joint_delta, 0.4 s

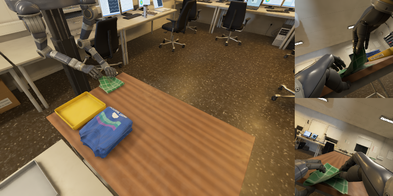R joints 12 -31 -29 105 14 5 -11, 413 -26 873, 65 34 -68, 74 -5 67, 0, tips 15 39 126, 22 50 126, 4 50 126, -12 45 121, -28 49 109. L joints 33 -24 -24 75 136 -53 -143, 420 52 810, 78 -45 -43, -47 3 -88, 46, tips 15 -16 124, 21 -78 125, 4 -77 125, -13 -78 122, -28 -80 109. Torso joints 607. Base. Camera 1293 -529 1514, -46 57 -68, 77 64 1

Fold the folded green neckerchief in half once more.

Rt502524491i498489495m501494497r500500500 L497495502513495506506487t501489498i500506499m500503499r500506500l500507500 B500500500
